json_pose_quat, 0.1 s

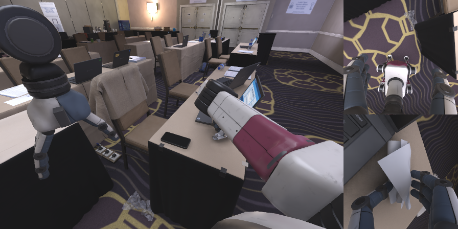R 507 -610 33, -53 4 -85, -85 8 53, 35, tips 0 -25 143, 23 28 146, 0 28 146, -23 28 146. L 531 -22 269, 0 0 -100, 0 -100 0, 126, tips 0 76 145, 23 -74 147, 0 -74 147, -23 -74 147. Camera 218 -53 520, 67 -50 -55, -60 -80 0
{"right": {"position": [0.507, -0.610, 0.033], "rotation": [0.187, 0.649, -0.710, -0.201], "gripper": 0.035, "thumb": [0.000, -0.025, 0.143], "index": [0.023, 0.028, 0.146], "middle": [0.000, 0.028, 0.146], "ring": [-0.023, 0.028, 0.146]}, "left": {"position": [0.531, -0.022, 0.269], "rotation": [0.000, 1.000, 0.000, 0.001], "gripper": 0.126, "thumb": [0.000, 0.076, 0.145], "index": [0.023, -0.074, 0.147], "middle": [0.000, -0.074, 0.147], "ring": [-0.023, -0.074, 0.147]}}

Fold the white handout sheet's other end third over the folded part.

{"right": {"position": [0.508, -0.610, 0.031], "rotation": [0.172, 0.653, -0.713, -0.191], "gripper": 0.026, "thumb": [0.000, -0.020, 0.142], "index": [0.023, 0.024, 0.145], "middle": [0.000, 0.023, 0.146], "ring": [-0.023, 0.023, 0.146]}}
